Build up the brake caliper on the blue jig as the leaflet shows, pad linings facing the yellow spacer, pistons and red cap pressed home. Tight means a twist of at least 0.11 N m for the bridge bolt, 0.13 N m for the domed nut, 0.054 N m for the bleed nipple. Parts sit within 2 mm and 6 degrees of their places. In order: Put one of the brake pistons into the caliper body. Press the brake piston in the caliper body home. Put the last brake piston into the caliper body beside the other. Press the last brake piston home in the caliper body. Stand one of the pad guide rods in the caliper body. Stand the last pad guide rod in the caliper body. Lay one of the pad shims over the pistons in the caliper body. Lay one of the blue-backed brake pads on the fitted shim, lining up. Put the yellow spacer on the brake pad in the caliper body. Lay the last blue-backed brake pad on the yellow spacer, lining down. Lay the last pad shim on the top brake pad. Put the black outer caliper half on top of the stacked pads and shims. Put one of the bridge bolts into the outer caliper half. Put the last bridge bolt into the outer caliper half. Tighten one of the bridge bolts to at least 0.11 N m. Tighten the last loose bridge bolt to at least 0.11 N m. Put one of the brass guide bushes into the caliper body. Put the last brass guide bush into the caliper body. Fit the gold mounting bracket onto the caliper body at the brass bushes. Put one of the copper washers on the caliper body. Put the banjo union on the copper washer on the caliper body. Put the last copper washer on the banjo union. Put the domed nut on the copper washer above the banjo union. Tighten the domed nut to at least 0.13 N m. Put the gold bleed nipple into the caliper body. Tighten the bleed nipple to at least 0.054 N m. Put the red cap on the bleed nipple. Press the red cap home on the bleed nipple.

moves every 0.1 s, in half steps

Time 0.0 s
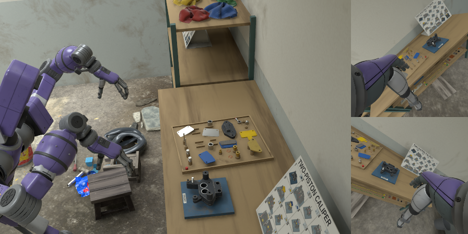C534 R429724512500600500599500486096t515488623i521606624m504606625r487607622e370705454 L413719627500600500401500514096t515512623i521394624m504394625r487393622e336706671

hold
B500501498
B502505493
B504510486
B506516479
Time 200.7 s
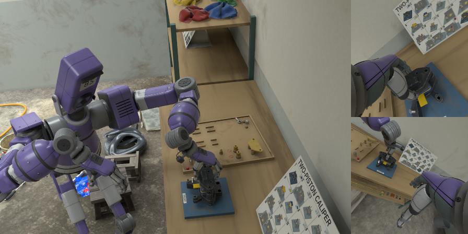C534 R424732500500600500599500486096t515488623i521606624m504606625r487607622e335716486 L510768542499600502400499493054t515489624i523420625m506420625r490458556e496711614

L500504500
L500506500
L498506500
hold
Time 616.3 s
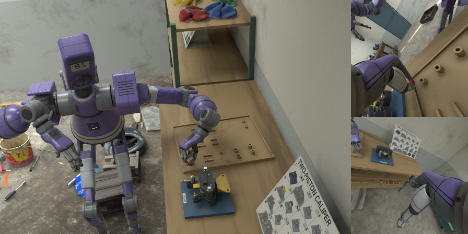C534 R381732536501600500583500444096t515488623i521606624m504606625r487607622e295716562 L493788589502594466598505521002t515466624i516443626m506456567r490458560e495754674

L500478498500498500500
L501456494500496500500
L500440482500486500500e511480491
L500436466500474500500
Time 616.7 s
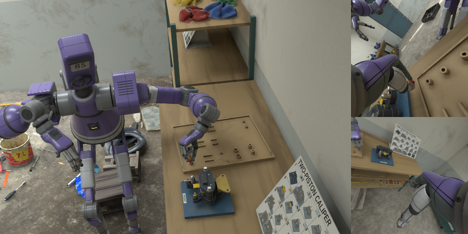C534 R381732536501600500583500444096t515488623i521606624m504606625r487607622e295716562 L494780587504594466597505525002t515466624i516443626m506456567r490458560e496752673

L500446446500462500500
L502464431498452500500
L503478425498448500500
L503480423500444500500t500494499i501506498r500500501
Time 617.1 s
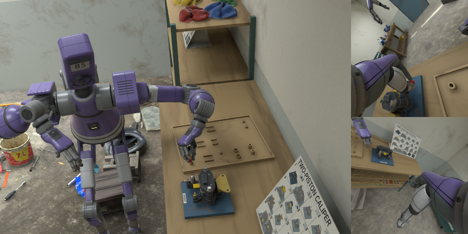C534 R381732536500600500583500444096t515488623i521606624m504606625r487607622e295716562 L494772574514594469584505554002t515466624i516443626m506456567r490458560e499747668

L503480419500442500500i501507498r500499500
L503482419498442498500t500492498m500500499r500500499
L502482417498442498500t500491497i501508497m500500498
L502482417498444500500t501490497i502509497m500500497r500500498
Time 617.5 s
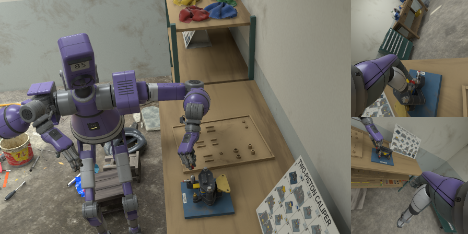C534 R381732536500600500583500444096t515488623i521606624m504606625r487607622e295716562 L495767558526594478555504583002t514466625i516443626m506456567r490458559e504737659

L502482417498444500500r500499498
L502482417498442498500m500500497r500499498
L503484421498444498500i501509497r500499498
L506492427498448498500e492436410
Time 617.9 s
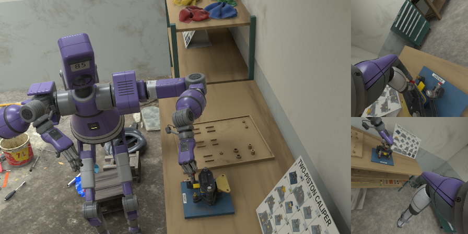C534 R381732536500600500583500444096t515488623i521606624m504606625r487607622e295716562 L496763541532594489519505598001t514466624i517443625m506455563r490457557e506720642

L505518439500458498500e487456419
L502542451500466498500
L503548471500480498500
L503542490498492500500
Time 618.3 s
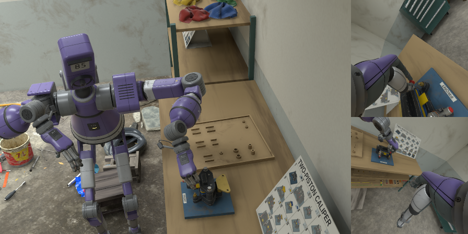C534 R381732536500600500583500444096t515488623i521606624m504606625r487607622e295716562 L497770531535594497495505600001t514466624i516443625m506455563r490457556e503713628

L502528498t502492498i501508497
L502514500t501495499i500505499m500500501r500500501
L500506500m500500503r500501502
Lr500501503
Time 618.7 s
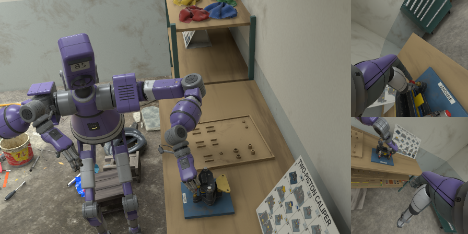C534 R381732536501600500583500444096t515488623i521606624m504606625r487607622e295716562 L497773531534594496494506600002t514466625i516443626m506456564r490457557e503714627

Lt501495499m500500503r500501503
hold
hold
L498502500
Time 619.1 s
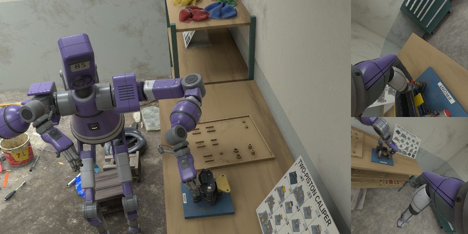C534 R381732536501600500583500444096t515488623i521606624m504606625r487607622e295716562 L497774531534594496494506600002t514466625i516443626m506456567r490458560e503714627

L498504500
L498504502
L498504502
L500506500i501505498m500501501r500501501
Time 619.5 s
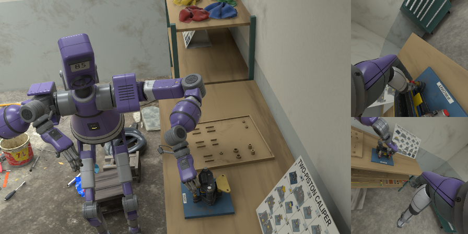C534 R381732536501600500583500444096t515488623i521606624m504606625r487607622e295716562 L497774531534594496494506600002t514466625i516443626m506456567r490458560e503715627

L500508500
L500508500
L500508500
L500508500
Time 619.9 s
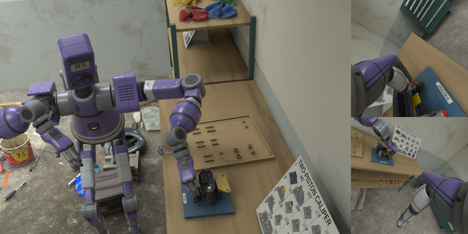C534 R381732536501600500583500444096t515488623i521606624m504606625r487607622e295716562 L496776531534594496494506600002t514466625i516443626m506456568r490459561e503715627

L500508500
hold
hold
hold
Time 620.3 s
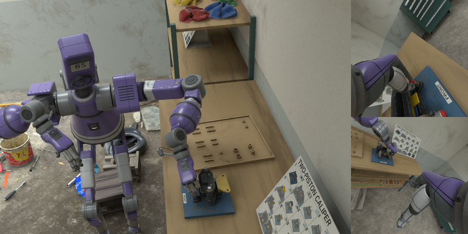C534 R381732536501600500583500444096t515488623i521606624m504606625r487607622e295716562 L497777531534594497494506600002t514466625i516443626m506456568r490459561e503715627

hold
hold
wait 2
L498500500502500500500t500498499i500503499
Lt500499500i500501500
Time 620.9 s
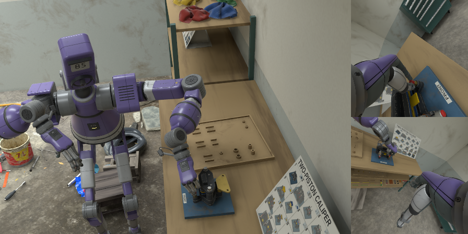C534 R381732536501600500583500444096t515488623i521606624m504606625r487607622e295716562 L496777531534594497494505600002t514466625i516443626m506456568r490459561e503715626

L500494502501500506500t500501500i500499500
L502488502501500512500t500502500i500498500
L504486502502502520500t501503500i500498500
L504488500503502526500t501503500i500497500
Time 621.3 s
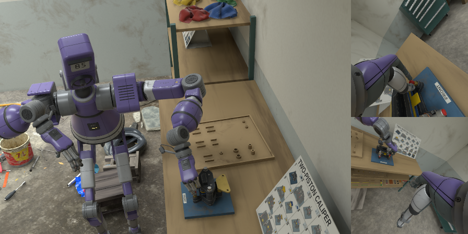C534 R381732536501600500583500444096t515488623i521606624m504606625r487607622e295716562 L496775532527596498494504600005t514468625i516441626m506456568r490459561e503715628

L506490499503502528500i499496500m500500501r500500501
L506490499503502528500m500500502r500500503
L506492501503504528500m500501503r500501504
L504492502503502526500t500499500m500501504r500501504
